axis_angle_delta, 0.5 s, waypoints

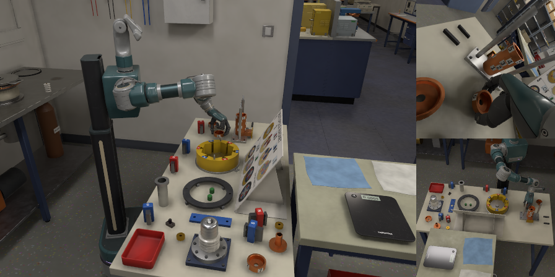R 513 32 820, -6 -18 -98, 94 -35 1, 53, tips 15 11 124, 24 79 126, 6 79 125, -10 40 65, -21 39 59. Base. Camera 220 -1532 1601, 13 88 -46, 99 -14 0

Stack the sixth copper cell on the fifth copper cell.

position: 0.1 0.0 1.3; gripper: 3.7; thumb: 0.1 2.1 -0.3; index: -0.1 -1.0 -0.1; middle: 0.0 -1.1 -0.2; ring: 0.0 0.0 -0.6; little: 0.0 0.1 -0.5
base: 0.0 0.0 0.0
